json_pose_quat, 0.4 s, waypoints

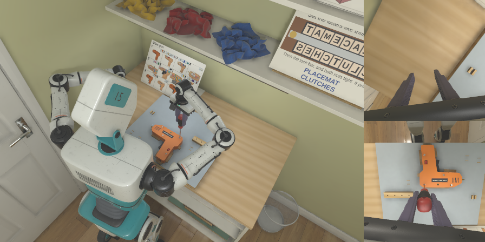R 461 -131 214, 0 0 -100, 31 95 0, 33. L 515 270 92, 0 0 -100, 53 -85 0, 55. Base. Camera -336 -453 1342, 56 22 -79, 42 -91 4
{"right": {"position": [0.461, -0.131, 0.214], "rotation": [0.002, -0.155, -0.988, -0.001], "gripper": 0.033}, "left": {"position": [0.515, 0.270, 0.092], "rotation": [0.000, 0.961, 0.278, 0.001], "gripper": 0.055}, "base": [0.000, 0.000, 0.000]}

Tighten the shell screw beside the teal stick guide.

{"right": {"position": [0.461, -0.130, 0.212], "rotation": [0.001, -0.553, -0.833, 0.000], "gripper": 0.022}}
